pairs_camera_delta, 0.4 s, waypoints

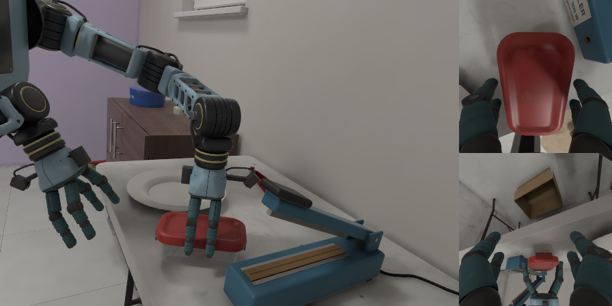R -247 116 564, 43 86 28, -2 -30 95, 105, tips 19 -61 131, 19 61 131, -19 61 132, -19 -61 131. L -53 146 602, -13 94 30, 1 30 -95, 112, tips 18 66 131, 19 -66 131, -19 -66 131, -19 66 131. Camera 387, 14 -94 -30

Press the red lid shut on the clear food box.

R: position x=+0 y=+0 z=+0 grip=+1 thumb thumb_x=+0 thumb_y=-1 thumb_z=+0 index index_x=+0 index_y=+0 index_z=+0 middle middle_x=+0 middle_y=+0 middle_z=+0 ring ring_x=+0 ring_y=+0 ring_z=+0 | L: position x=+6 y=-64 z=-12 thumb thumb_x=+0 thumb_y=+0 thumb_z=+1 index index_x=+0 index_y=+0 index_z=+0 middle middle_x=+0 middle_y=+0 middle_z=+0 ring ring_x=+0 ring_y=+0 ring_z=+0
